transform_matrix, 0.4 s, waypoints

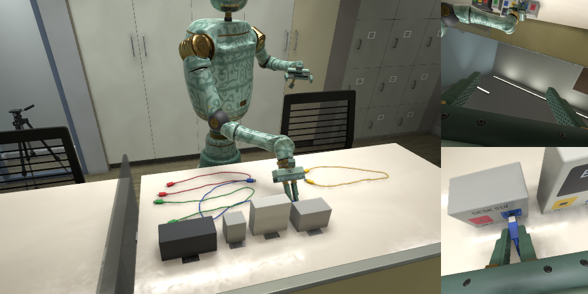R 586 -324 49, 49 -42 -76, -64 -77 2, 14. L 347 205 358, 44 -90 -7, 90 44 -4, 110. Base. Camera 822 -1080 685, -53 70 -48, 80 60 0
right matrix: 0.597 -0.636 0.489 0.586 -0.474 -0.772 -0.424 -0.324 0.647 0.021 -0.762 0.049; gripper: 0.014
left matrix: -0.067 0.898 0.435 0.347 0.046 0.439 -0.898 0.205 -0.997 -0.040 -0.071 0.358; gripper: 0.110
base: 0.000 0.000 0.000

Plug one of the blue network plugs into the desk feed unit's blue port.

right matrix: 0.597 -0.636 0.489 0.593 -0.474 -0.772 -0.424 -0.330 0.647 0.021 -0.762 0.049; gripper: 0.000
left matrix: -0.066 0.898 0.435 0.346 0.046 0.438 -0.898 0.205 -0.997 -0.039 -0.071 0.358
